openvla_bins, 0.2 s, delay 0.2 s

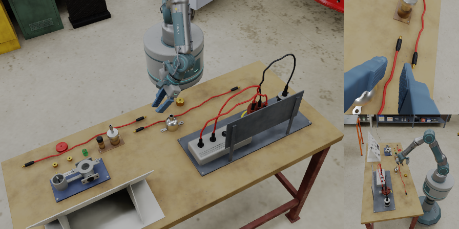R -72 -40 1539, -49 71 51, -42 -71 57, 25. Base. Camera 1212, -6 -68 -73

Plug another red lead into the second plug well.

104 150 135 127 124 134 72 128 128 128
